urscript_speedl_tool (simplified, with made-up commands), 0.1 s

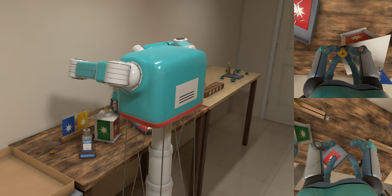R -91 562 1867, -26 95 17, 85 14 50, 50, tips 0 -32 123, 32 0 123, 0 32 123, -32 0 122. L -145 674 1662, 1 100 0, 23 0 -97, 20, tips 0 17 122, 18 0 122, 0 -17 123, -16 0 122. Base. Camera 829, 1 33 94, 100 -3 0

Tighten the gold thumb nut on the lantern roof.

right: speedl(in_tool([0.000, 0.000, 0.000, 0.00, 0.00, 0.00]), a=5)
right: rq_move(153)
right: set_thumb([0.000, 0.000, 0.000])
right: set_index([0.000, 0.000, 0.000])
right: set_middle([0.000, 0.000, 0.000])
right: set_ring([0.000, 0.000, 0.000])
left: speedl(in_tool([-0.005, -0.002, -0.022, -0.02, -0.02, -0.99]), a=5)
left: rq_move(209)
left: set_thumb([0.000, 0.012, 0.000])
left: set_index([0.013, 0.000, 0.002])
left: set_middle([0.000, -0.012, 0.001])
left: set_ring([-0.012, 0.000, 0.001])
set_base([0.000, 0.000, 0.00])
